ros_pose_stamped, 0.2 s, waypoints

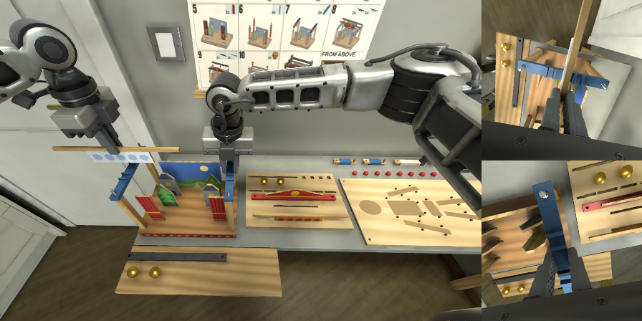R 441 -21 216, 0 0 -100, -13 -99 0, 19. L 470 243 296, 0 -1 -100, 99 -13 0, 7. Base. Head -7 47. Camera 119 -10 592, 68 -8 -73, -12 -99 0
right_pose: {position: {x: 0.4409, y: -0.0205, z: 0.2164}, orientation: {x: -0.998, y: 0.065, z: 0.000, w: 0.000}}
right_gripper: {position: 0.0190}
left_pose: {position: {x: 0.4699, y: 0.2435, z: 0.2964}, orientation: {x: 0.753, y: 0.658, z: -0.001, w: 0.003}}
left_gripper: {position: 0.0069}
base: {forward: 0.0000, left: 0.0000, turn_left: 0.000}
head: {pan: -0.121, tilt: 0.821}

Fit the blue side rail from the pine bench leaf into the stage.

right_pose: {position: {x: 0.4409, y: -0.0205, z: 0.2144}, orientation: {x: -0.998, y: 0.065, z: -0.001, w: 0.000}}
right_gripper: {position: 0.0340}
left_pose: {position: {x: 0.4699, y: 0.2433, z: 0.2967}, orientation: {x: 0.753, y: 0.658, z: -0.001, w: 0.003}}
left_gripper: {position: 0.0000}
base: {forward: -0.0001, left: 0.0000, turn_left: 0.000}
